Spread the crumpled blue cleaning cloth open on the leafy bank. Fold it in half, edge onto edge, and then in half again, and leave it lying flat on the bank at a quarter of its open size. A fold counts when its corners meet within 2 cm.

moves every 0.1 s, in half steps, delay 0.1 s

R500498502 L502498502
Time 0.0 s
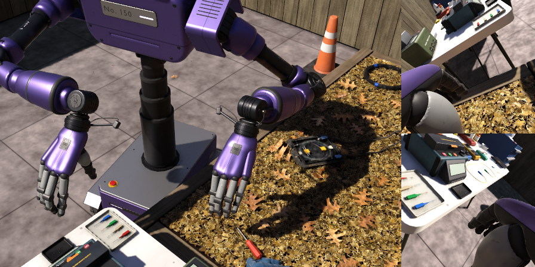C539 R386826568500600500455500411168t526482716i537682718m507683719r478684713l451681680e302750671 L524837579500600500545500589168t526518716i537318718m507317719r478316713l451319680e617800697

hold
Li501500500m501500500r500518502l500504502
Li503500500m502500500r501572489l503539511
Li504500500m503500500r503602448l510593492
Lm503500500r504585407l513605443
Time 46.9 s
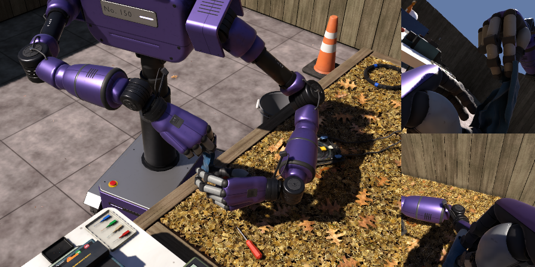C539 R503793597532587539578500437000t526571719i542590720m511592721r482575598l461574589e351736653 L505830598424517562564525572032t527447718i541389720m511389719r483430616l463432604e614803687

hold
L500498500
hold
hold
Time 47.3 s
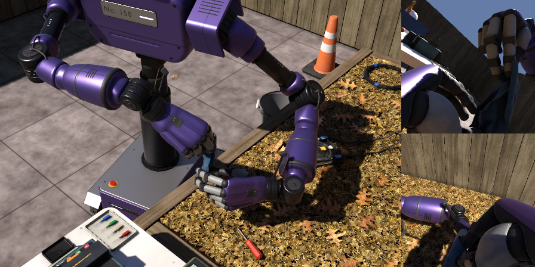C539 R503793597532587539578500437000t526571719i542590720m511592721r482575598l461574589e351736653 L505830598424517562564525572032t527447718i541389720m511389719r483430616l463432604e614803687

hold
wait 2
L502498502t500493500i500505500m500505500
L502496504
L504494506t500493500i500506500m500505500
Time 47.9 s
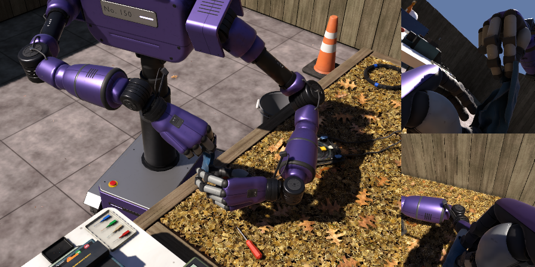C539 R503793597532587539578500437000t526571719i542590720m511592721r482575598l461574589e351736653 L505830598424517562564525572026t527444718i541392720m511392719r483430616l463432604e614803687

L504492506t500494500i500506500m500505500
L504492506t500495500i500506500m500505500
L504494506t499494500i500506500m500505500
L504496506t499494500i500506500m500505500
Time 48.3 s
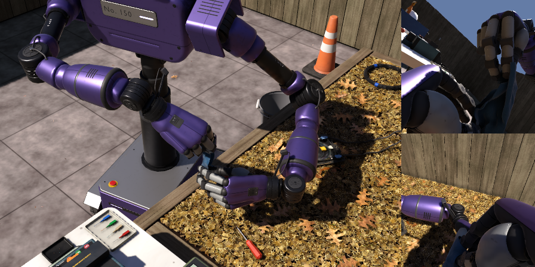C539 R503793597532587539578500437000t526571719i542590720m511592721r482575598l461574589e351736653 L506829599423517562564525572010t527436718i542400720m511399719r483430616l463432604e615802689

L504498506t500494500i500506500m500505500
L504498506t500494500i500506500m500505500
L504500506t500494500i500507500m500505500
Lt500494500i500507500m500505500
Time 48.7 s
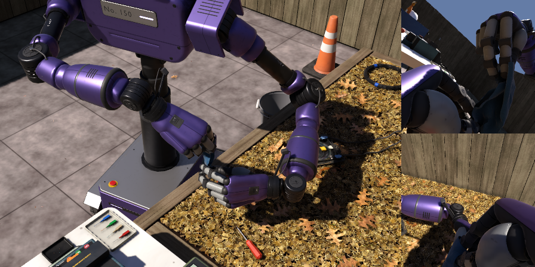C539 R503793597532587539578500437000t526571719i542591720m511592721r482575598l461574589e351736653 L506829599423517562564525572000t526429718i542406720m511404719r483430616l463432604e615802689

L502500504t500495499m500505500
Lt500496499m500506500
Lt501492498i499505498m500503499
Lt501485495i498508497m500505497r500499496l501499497
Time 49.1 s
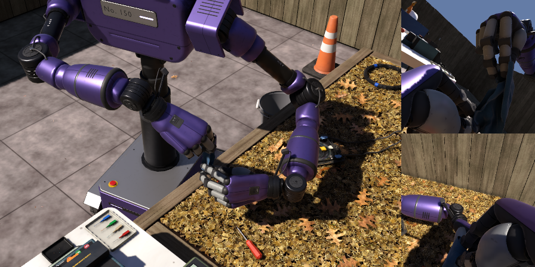C539 R503793597532587539578500437000t526571719i542591720m511592721r482575598l461574589e351736653 L507829600423517562564525572000t526430719i542410721m511408721r483430616l463432604e615802690

Lt502478493i497510496m499507495r500500495l501499495
Lt502476492i497510496m499508495r500500495
Lr500500495l501499496
Lr500499495l501499496
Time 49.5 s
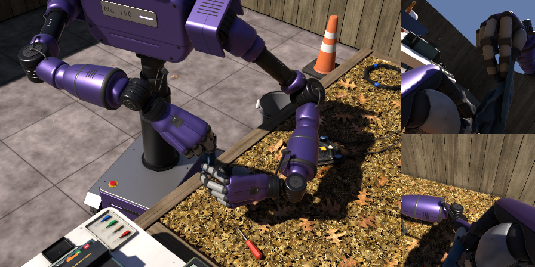C539 R503793597532587539578500437000t526571719i542591720m511592721r482575598l461574589e351736653 L507829600424517562564525572000t525430719i542413720m511410719r483430610l463431600e615802690

Lr500499495l501499496
Lr499499495l500499496
R498498502500502500500 L504494498498500498500r499499495l500499496
R496498502500508500500 L508486492496500494500r499499495l500499496
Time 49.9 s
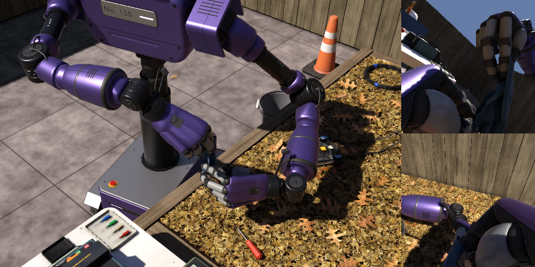C539 R503793597532587539578500437000t526571719i542591720m511592721r482575598l461574589e351736653 L507829600424517562564525572000t525430719i542413720m511410719r483429604l463429594e615802690

R494496504500516500500 L514476484494500486500i497508497r500499496l500499496e524466466
R492494504500522500500 L518468480492500480500r500498497l500499497e536448460
R490494504498526500500 L524460472488500474500l500499498
R488496502498530500500 L528456468486500470500r499497498l500499499
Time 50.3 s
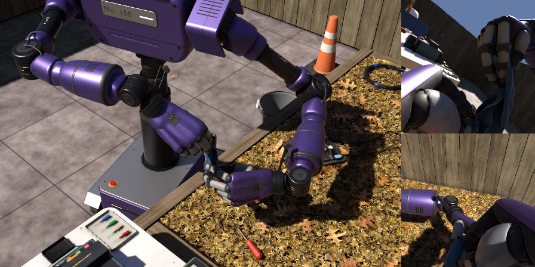C539 R502792597537586535569500427000t526571719i542591720m511592721r482575598l461574589e346733653 L510825596426528561567521571000t525430719i542413720m511410719r483427599l462428590e620795687

R486496504500532500500 L528454466484500470500
R486496506502530502500 L526454468484502472500
R490498508502530502500e480498504 L524456472486502472500
R490500506502530502500e484528504 L522456474484502472500
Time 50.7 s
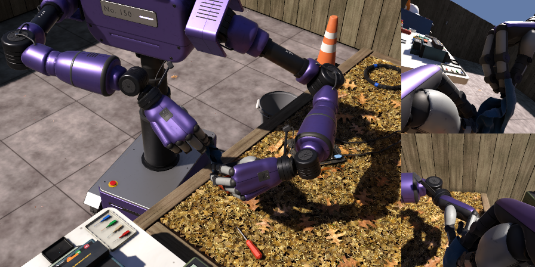C539 R500792597544586525549500413000t526571719i542590720m511592721r482575598l461574589e338723654 L516817587435551557571513569000t525430719i542413720m511410719r482425598l461427589e629780681

R490506506502530502500e492532502 L514454478482504474500
R492508506504530502500 L510454482482506476500
R494510506506530502500 L510458484482506476500e514442450
R492510506506530502500 L510458486480506476500
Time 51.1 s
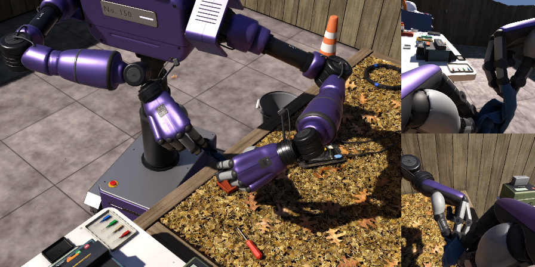C539 R497793596550585513523501403000t526570719i542590720m511592721r482575598l461574589e336726654 L521809581451572549574506567000t525430719i542413720m511410719r482425598l461427589e635765676

R490512506504530502500 L508458486480506476500
R492512506504530500500 L506458486480506476500
R494510506504526500500 L506464490482506478500
R496508506504522502500 L504468492484506482500
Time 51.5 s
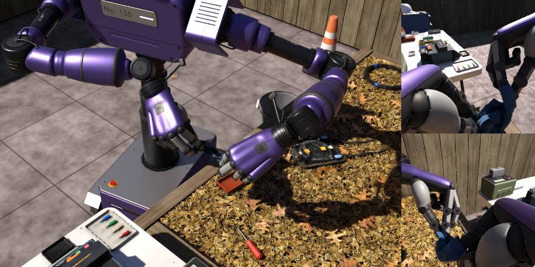C539 R496794596554584504503503400000t526570719i542590720m511592721r482575598l461574589e337728654 L524802577465585539577502564000t524430719i542413720m511410719r482425598l461427589e636760673

R498506504504516502500 L504476494490506488500
R500506504504510502500 L504486496494504492500
L502494500
hold
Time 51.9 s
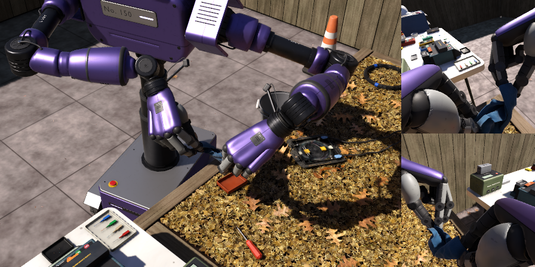C539 R495796596554584499491505401000t526570719i542590720m511592721r482575598l461574589e339730654 L525799575474591533578499562000t524429719i542413720m511410719r482425598l461427589e637757670

hold
hold
R500498502500500502500
hold
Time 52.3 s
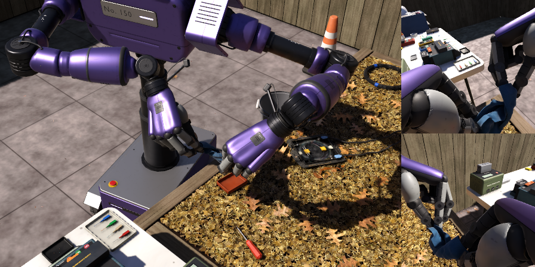C539 R495796596554584500492505401000t526570719i542590720m511592721r482575598l461574589e340730654 L525798576474591533578500562000t524429719i542413720m511410719r482425598l461427589e637757670

Rt502518494i498492497m499492495r500500501l501499501
Rt501502497i500508501m500504498r500499503l502497506
R500498504t500484499i500519499m500517499r500497511l502496511
R498498504498500498500t500480500i500521499m500522500r500497509l501496512
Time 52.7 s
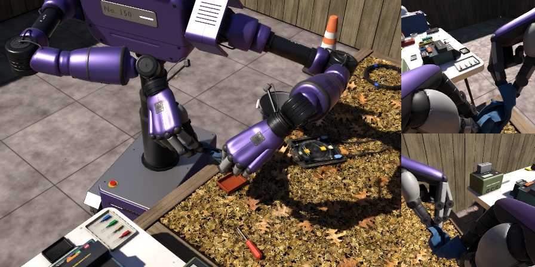C539 R495796596553585500491505401000t527572717i542594721m511594719r482574601l462571593e340729654 L525798576474591533578500562000t524429719i542413720m511410719r482425598l461427589e637757670

R496496504t499478500i499516500m500519500r500499505
R492496504500500498500t500490500i500509500m500509500r500500504
R484498504502500496500i500503500m500502500l501500502
R472502506502502492500r500500504
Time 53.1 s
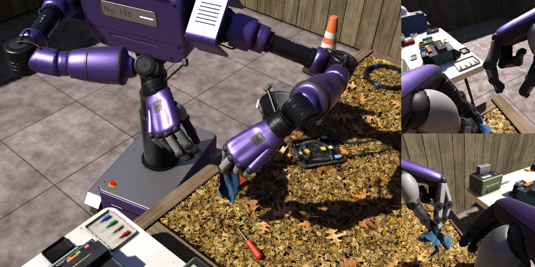C539 R493795597555584499491505401041t526548718i542615720m511616719r483572611l462568603e337730654 L525798576474591533578500562000t524429719i542413720m511410719r482425598l461427589e637757670

R456508510502504488500r500500503
R446516512504504484500r500499503
R446530510504504482500
R450544504504506480500r500499502
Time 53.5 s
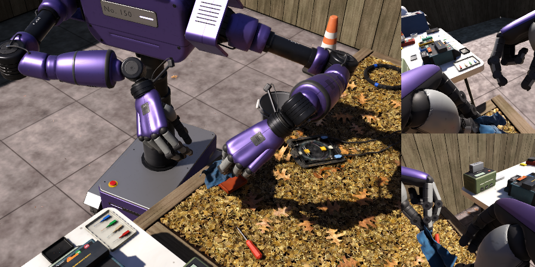C539 R483798598563577498488507401040t526548718i542615720m511615719r483571615l463568604e323740659 L525798576474591533578500562000t524429719i542413720m511410719r482425598l461427589e637757670

R456558502506506482500
R460570498506504482500
R466574496504504484500
R470568498502506486500
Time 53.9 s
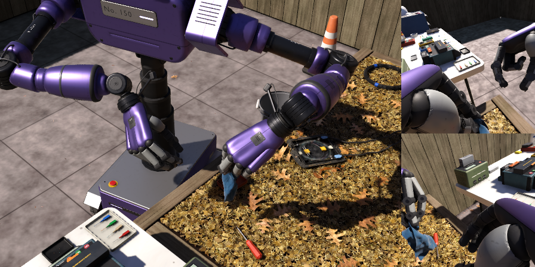C539 R475811598573568498487512402040t526548718i542615720m511615719r483570616l463568604e311757668 L525798576474591533578500562000t524429719i542413720m511410719r482425598l461427589e637757670

R478550500502506488500
R486532500502504492500
R492518500
hold
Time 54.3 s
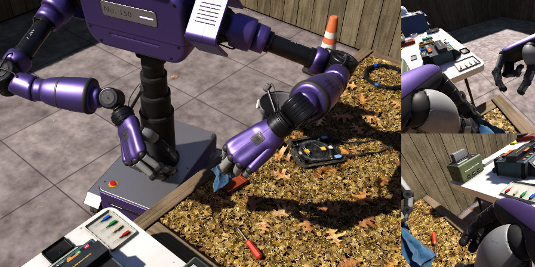C539 R471819597577563498485514402040t526548718i542615720m511615719r483570616l463568604e306767674 L525798576474591533578500562000t524429719i542413720m511410719r482425598l461427589e637757670

R500500502
hold
hold
hold
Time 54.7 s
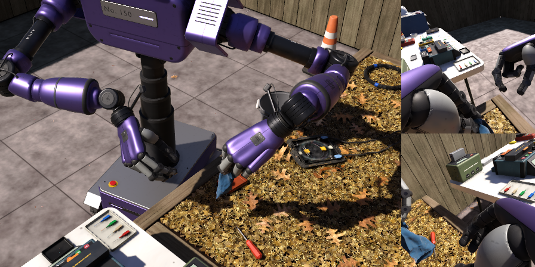C539 R471819597577564497485514402040t526548718i542615720m511615719r483570616l463568604e307767674 L525798576474591533578500562000t524429719i542413720m511410719r482425598l461427589e637757670

hold
hold
hold
hold
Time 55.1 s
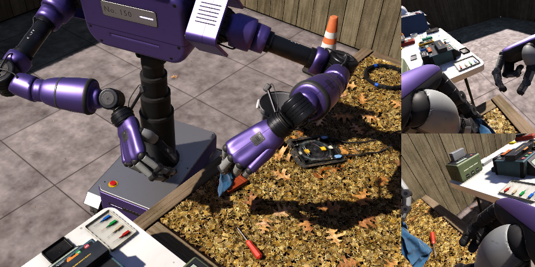C539 R471819597577564497485514402040t526548718i542615720m511615719r483570616l463568604e307767674 L525798576474591533578500562000t524429719i542413720m511410719r482425598l461427589e637757670

hold
hold
hold
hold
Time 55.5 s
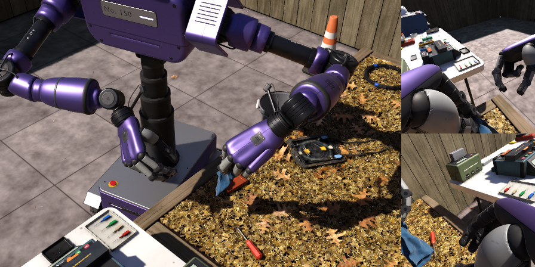C539 R471819597577564497485514402040t526548718i542615720m511615719r483570616l463568604e307767674 L525798576474591533578500562000t524429719i542413720m511410719r482425598l461427589e637757670

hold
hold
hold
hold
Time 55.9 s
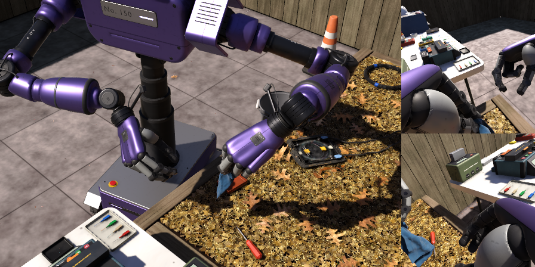C539 R471819597577564497485514402040t526548718i542615720m511615719r483570616l463568604e307767674 L525798576474591533578500562000t524429719i542413720m511410719r482425598l461427589e637757670

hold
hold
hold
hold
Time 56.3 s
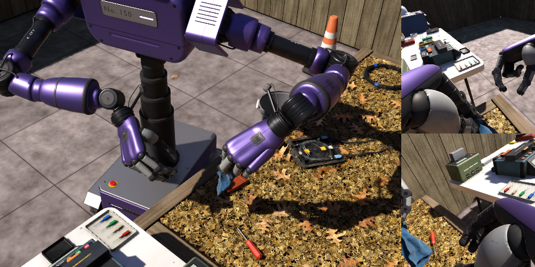C539 R471819597577564497485514402040t526548718i542615720m511615719r483570616l463568604e307767674 L525798576474591533578500562000t524429719i542413720m511410719r482425598l461427589e637757670

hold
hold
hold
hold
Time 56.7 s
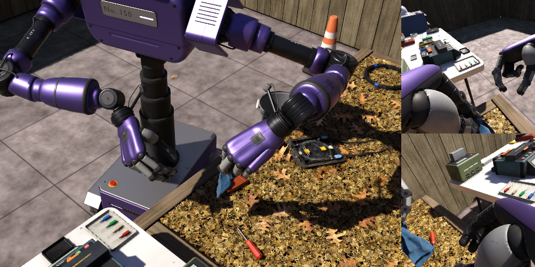C539 R471819597577564497485514402040t526548718i542615720m511615719r483570616l463568604e307767674 L525798576474591533578500562000t524429719i542413720m511410719r482425598l461427589e637757670

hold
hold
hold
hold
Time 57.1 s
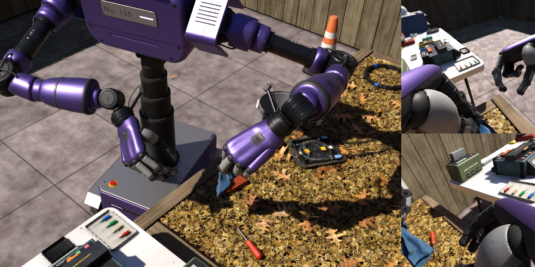C539 R471819597577564497485514402040t526548718i542615720m511615719r483570616l463568604e307767674 L525798576474591533578500562000t524429719i542413720m511410719r482425598l461427589e637757670

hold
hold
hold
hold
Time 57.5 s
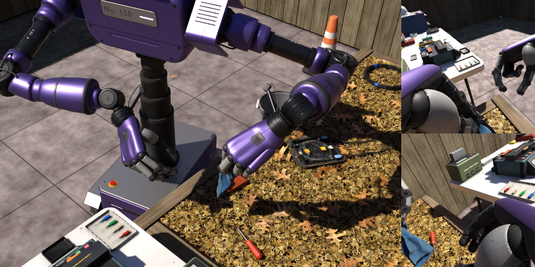C539 R471819597577564497485514402040t526548718i542615720m511615719r483570616l463568604e307767674 L525798576474591533578500562000t524429719i542413720m511410719r482425598l461427589e637757670

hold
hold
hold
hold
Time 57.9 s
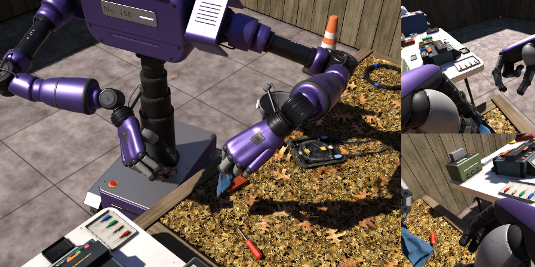C539 R471819597577564497485514402040t526548718i542615720m511615719r483570616l463568604e307767674 L525798576474591533578500562000t524429719i542413720m511410719r482425598l461427589e637757670

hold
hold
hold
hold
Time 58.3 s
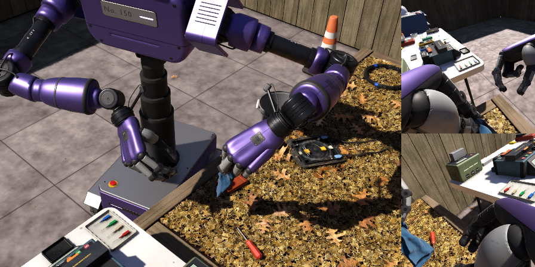C539 R471819597577564497485514402040t526548718i542615720m511615719r483570616l463568604e307767674 L525798576474591533578500562000t524429719i542413720m511410719r482425598l461427589e637757670

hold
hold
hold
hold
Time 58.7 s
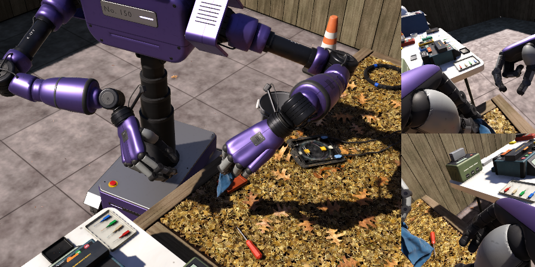C539 R471819597577564497485514402040t526548718i542615720m511615719r483570616l463568604e307767674 L525798576474591533578500562000t524429719i542413720m511410719r482425598l461427589e637757670

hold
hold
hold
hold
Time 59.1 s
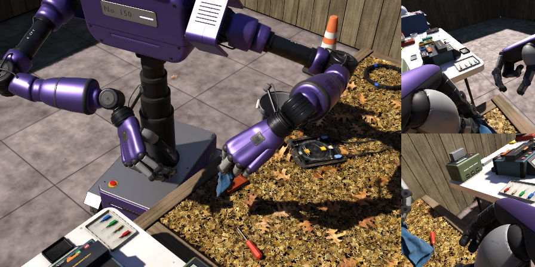C539 R471819597577564497485514402040t526548718i542615720m511615719r483570616l463568604e307767674 L525798576474591533578500562000t524429719i542413720m511410719r482425598l461427589e637757670

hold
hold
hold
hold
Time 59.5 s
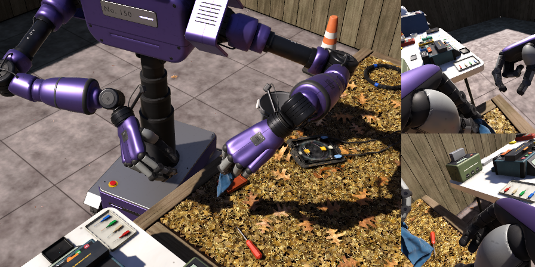C539 R471819597577564497485514402040t526548718i542615720m511615719r483570616l463568604e307767674 L525798576474591533578500562000t524429719i542413720m511410719r482425598l461427589e637757670

R502498500t500502500i500497500m500498500 L500498502500498500500
R502498498500502500500t500503500i500498500m500499500r500500499 L498498500500496500500
R504498494500502498500t500508499i499496499m500496499r500501496l500501497 L498498500498490498500e502478484
R504498490500502498500t500502500i500498500m500499500r499500500l501500500 L498496500498486498500
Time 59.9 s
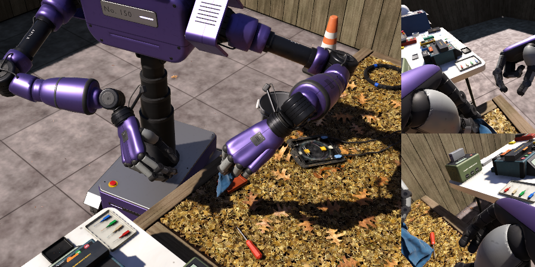C539 R471819596577564497484514402036t526551718i542613720m511614719r483570615l463568604e307767674 L525798575473591533577499564000t524429719i542413720m511410719r482425598l461427589e637757671

R504496486500504498500t500505499i500496499m500496499r500500498l501500498 L496496498500480498500
R506496484500506498500t500498500i500501500m500500501r500500502l500499502 L494498496500476498500
R506498480500506498500 L494498494500472496500
R506498476500506498500l500500502 L492498494500468496500
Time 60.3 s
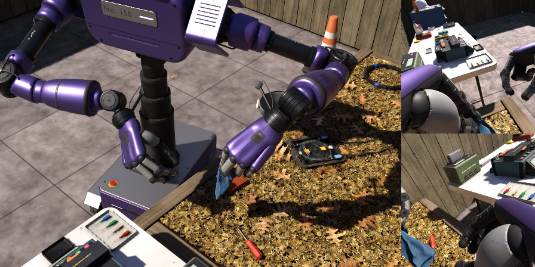C539 R473819592578562495481515403032t526553717i541611719m511612720r483570615l462568604e309769673 L523798573470591528563497578000t524430719i542413720m511410719r482425598l461427589e637758676

R506496474500508498500 L492498494500466496500
R508496474500508498500 L492498494498466496500e504478490
R510496474500508498500 L490496492498466496500
R508494474500508496500 L490496494500466496500
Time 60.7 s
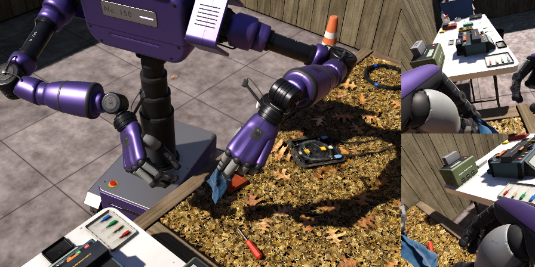C539 R474818585579561492477516404033t526552717i541612719m511612720r483571615l462568604e313770672 L521798571467592519540495592000t525430719i542413720m511410719r482425598l461427589e638758680

R506496472500510496500 L490498492502464496500
R508496474500508498500 L490498492502466496500
R510496474498508498500 L490498492502466494500
R508494474498508496500 L490498492502466494500
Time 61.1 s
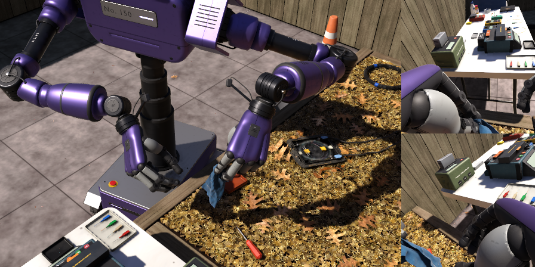C539 R476817579580559488473518405033t526552717i541612719m511612720r483571615l462568604e317771671 L519798568465593511513493599000t525430719i542413720m511410719r482425598l461427589e638756677

R506496474500510496500 L488498494502468496500
R506496476500508498500 L490496492504470496500e498448424
R508496480500508498500 L492498492504472496500e498444422
R506496480 L492498494504476496500e496444422
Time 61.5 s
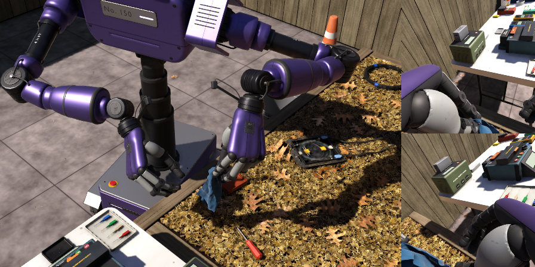C539 R477817573580558485469519407033t526552717i541612719m511612720r483571615l462568604e320773670 L517798565465593504490491599000t525430719i542413720m511410719r482425598l461427589e638753672

R504498486498506498500 L494498498504480496500
R504498490 L496500498504486498500
R504498494500504498500 L498500498502492498500
R504496496 L500498500502496498500
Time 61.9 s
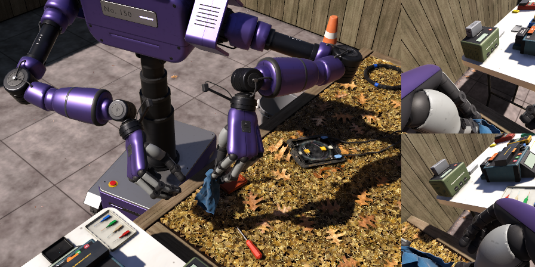C539 R478817569581556482466519408033t526552717i541612719m511612720r483571615l462568604e324774670 L516798564466594501475490596000t525430719i542413720m511410719r482425598l461427589e637747663

hold
L500498502500500500500
hold
hold
hold
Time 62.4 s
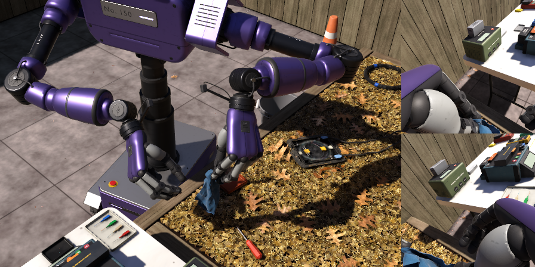C539 R478817569581556481465519408033t526552717i541612719m511612720r483571615l462568604e324774670 L516798564466594501474490596000t525430719i542413720m511410719r482425598l461427589e637746662

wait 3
R504502500498498500500
R510506496498496500500
R518514488496492500500
R524518482494490500500
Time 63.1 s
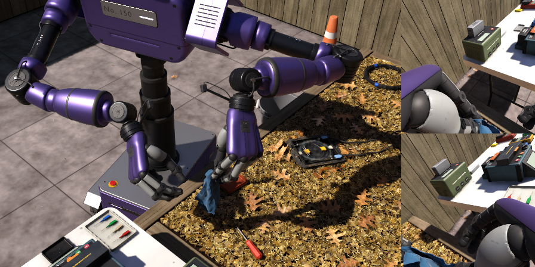C539 R480818568581556483468518407033t526552717i541612719m511612720r483571615l462568604e324774670 L516798564466594501474490596000t525430719i542413720m511410719r482425598l461427589e637746662

R528524480494488498500
R532524482494490498500
R532522484494492498500
R532520490
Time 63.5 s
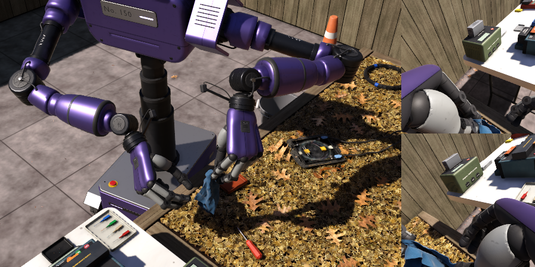C539 R487823564583554489477515404033t526552717i541612719m511612720r483571615l462568604e329774668 L516798564466594501474490596000t525430719i542413720m511410719r482425598l461427589e637746662

R530518494498500500500
R530516498
R526514498
R524512502
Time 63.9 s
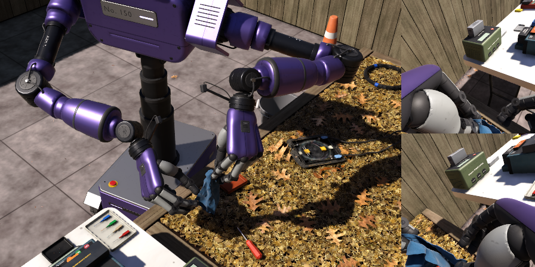C539 R494828562584554490480515403033t526552717i541612719m511612720r483571615l462568604e337776667 L516798564466594501474490596000t525430719i542413720m511410719r482425598l461427589e637746662

R516508500
R510504502
hold
R502500502
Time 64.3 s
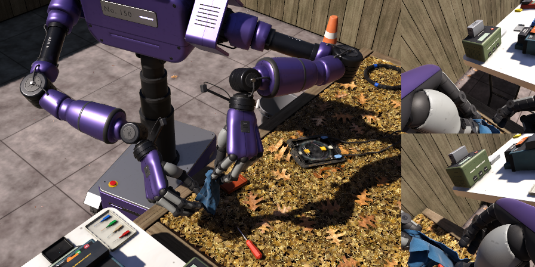C539 R496829562584554489479514403033t526552717i541612719m511612720r483571615l462568604e339778667 L516798564466594501474490596000t525430719i542413720m511410719r482425598l461427589e637746662

hold
hold
hold
R500498504t500504500i500496500m500494499
